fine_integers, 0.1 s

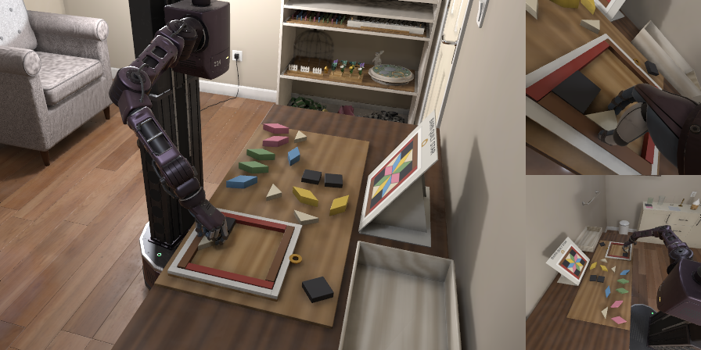R 404 -539 39, -16 0 -99, 97 17 -16, 38, tips 13 14 105, 20 64 106, 5 64 106, -8 34 55, -18 33 50. Base. Camera 920 -1322 824, -36 76 -54, 89 45 3
40419,-53898,3905,-19392,-23126,1594,3756,1250,1412,10462,1969,6440,10558,485,6415,10560,-795,3414,5478,-1816,3302,4965,0,0,0

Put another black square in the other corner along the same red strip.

40456,-53846,4214,-19392,-23133,1590,3748,1233,1407,10461,1998,6416,10557,487,6330,10554,-795,3416,5485,-1807,3298,5002,15,-5,2
